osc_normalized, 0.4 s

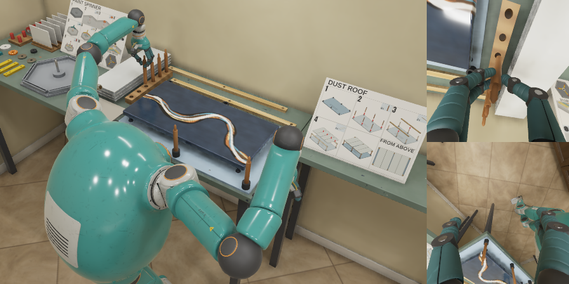R 216 -442 1136, 0 0 -100, -93 37 0, 126, tips 0 -75 146, 12 74 147, -12 74 147. L 564 570 1018, 11 4 -99, -39 92 -1, 8, tips 0 13 144, 12 -11 146, -12 -13 146. Base. Camera -461 -811 2000, 56 51 -65, 69 -72 3

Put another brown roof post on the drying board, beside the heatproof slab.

[0.000, 0.000, 0.000, 0.000, 0.000, 0.000, -1.00, 0.000, 0.000, 0.000, 0.000, 0.000, 0.000, 0.000, 0.000, 0.000, -0.010, -0.160, 0.318, 0.000, 0.000, 0.000, 1.00, 0.000, 0.000, 0.000, 0.000, 0.000, 0.000, 0.000, 0.000, 0.000, 0.000, 0.000, 0.000]
